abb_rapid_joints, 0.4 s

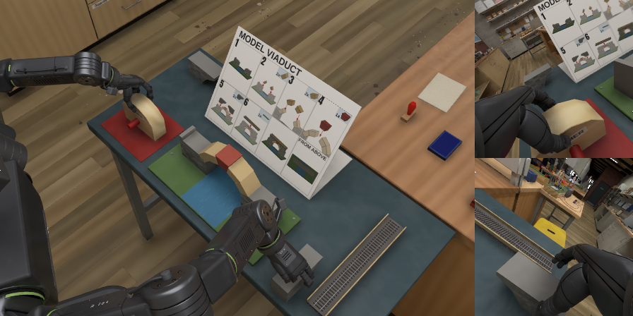R joints 115 16 -138 83 -96 70 -47, 627 -178 91, 15 7 -99, 42 -91 0, 72, tips 13 -3 105, 20 82 106, 5 81 105, -9 33 55, -18 33 50. L joints 120 107 -119 125 64 -60 54, 414 431 101, 10 -24 -97, -91 -43 1, 40, tips 14 -13 105, 20 -66 105, 5 -66 105, -9 -36 47, -18 -35 42. Torso joints 637. Base. Camera 359 -555 1177, 19 54 -82, 94 -34 -1
T_ROB_R: MoveAbsJ [115.2,16.2,-137.5,82.8,-95.9,70.0,-47.3], vmax, fine, tool0;
T_ROB_R: g_MoveTo 71.8;
T_ROB_R: Set_thumb [13.1,-2.7,104.7];
T_ROB_R: Set_index [19.8,82.0,105.6];
T_ROB_R: Set_middle [5.0,81.4,105.3];
T_ROB_R: Set_ring [-8.5,33.4,55.1];
T_ROB_R: Set_little [-17.7,32.6,49.7];
T_ROB_L: MoveAbsJ [119.7,107.4,-118.9,125.1,64.3,-60.0,54.1], vmax, fine, tool0;
T_ROB_L: g_MoveTo 40.5;
T_ROB_L: Set_thumb [13.7,-12.6,104.6];
T_ROB_L: Set_index [20.1,-65.8,105.2];
T_ROB_L: Set_middle [5.4,-65.6,105.3];
T_ROB_L: Set_ring [-8.8,-35.7,46.7];
T_ROB_L: Set_little [-18.4,-35.4,42.4];
Set_torso [637.0];
Set_base [0.0,0.0,0.0];

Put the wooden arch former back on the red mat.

T_ROB_R: g_MoveTo 72.0;
T_ROB_R: Set_thumb [13.1,-2.6,104.8];
T_ROB_R: Set_index [19.8,82.1,105.5];
T_ROB_R: Set_middle [4.9,81.5,105.0];
T_ROB_R: Set_ring [-8.2,33.6,54.4];
T_ROB_R: Set_little [-17.4,32.5,49.6];
T_ROB_L: MoveAbsJ [119.4,107.3,-119.3,125.3,63.6,-59.8,55.1], vmax, fine, tool0;
T_ROB_L: g_MoveTo 25.5;
T_ROB_L: Set_thumb [16.2,-37.8,98.5];
T_ROB_L: Set_index [18.9,-53.1,103.2];
T_ROB_L: Set_middle [5.4,-53.2,102.0];
T_ROB_L: Set_ring [-9.0,-35.9,46.4];
T_ROB_L: Set_little [-18.0,-34.9,42.8];
Set_base [-0.1,0.1,0.0];
